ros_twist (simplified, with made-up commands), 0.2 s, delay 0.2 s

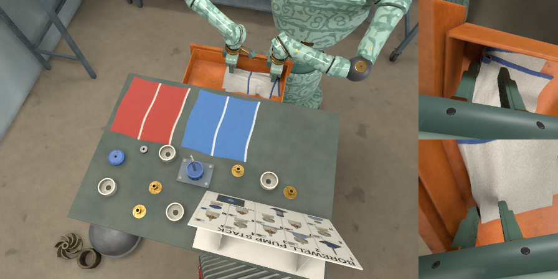R 326 -308 736, 0 0 -100, 100 0 0, 30. L 329 -115 729, -1 1 -100, 100 0 -1, 30. Base. Camera 1151 -176 1821, -38 -13 -92, -24 97 -3

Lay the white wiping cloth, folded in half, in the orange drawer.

right_twist: {linear: {x: 0.018, y: 0.007, z: 0.069}, angular: {x: 0.03, y: 0.07, z: 0.00}}
right_gripper: {position: 0.030}
left_twist: {linear: {x: 0.021, y: 0.006, z: 0.074}, angular: {x: 0.02, y: 0.11, z: 0.00}}
left_gripper: {position: 0.030}
cmd_vel: {linear: {x: 0.000, y: 0.000}, angular: {z: 0.00}}
